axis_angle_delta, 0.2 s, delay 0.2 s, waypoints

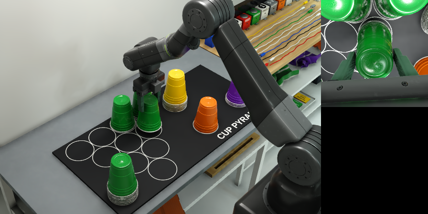R 665 -23 138, -1 1 -100, 0 -100 -1, 66. Base. Camera -198 806 1143, 53 -55 -65, -70 -71 2

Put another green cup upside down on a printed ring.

position: 0.2 -0.5 -1.6; rotation: -0.50 -0.87 -0.07 0.6; gripper: 6.4
base: 0.0 0.0 0.0
